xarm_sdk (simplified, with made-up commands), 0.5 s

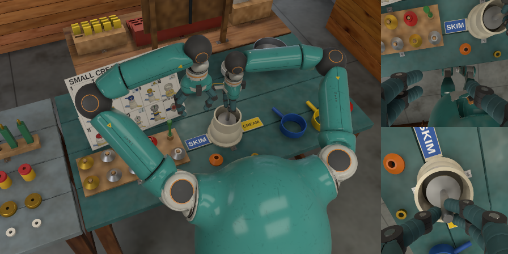R 448 -24 170, 7 -4 -100, 100 -4 7, 7, tips 0 -12 145, 12 7 145, -12 16 148. L 323 137 338, 0 0 -100, 0 -100 0, 55, tips 0 36 145, 12 -36 147, -12 -36 147. Base. Camera -357 295 1174, 59 -13 -80, -19 -98 2
right.set_servo_cartesian([448.4, -23.8, 169.6, 176.0, 2.0, 87.5])
right.set_gripper_position(49)
right.move_thumb(0.0, -12.5, 145.3)
right.move_index(11.5, 7.4, 145.3)
right.move_middle(-11.5, 16.3, 147.8)
left.set_servo_cartesian([322.8, 136.5, 338.5, -179.8, -0.1, 0.0])
left.set_gripper_position(369)
left.move_thumb(0.0, 35.9, 145.3)
left.move_index(11.5, -35.9, 146.7)
left.move_middle(-11.5, -35.9, 146.7)
base.move(0.0, 0.0, 0.0)

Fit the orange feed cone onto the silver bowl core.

right.set_servo_cartesian([493.0, -81.8, 190.6, 177.2, 1.6, 103.0])
right.set_gripper_position(149)
right.move_thumb(0.0, -20.4, 145.2)
right.move_index(11.5, 19.1, 146.3)
right.move_middle(-11.5, 19.2, 146.9)
left.set_servo_cartesian([313.7, 71.1, 235.5, -180.1, -0.1, 0.1])
left.set_gripper_position(387)
left.move_thumb(0.0, 38.1, 145.2)
left.move_index(11.5, -36.5, 146.6)
left.move_middle(-11.5, -36.5, 146.6)
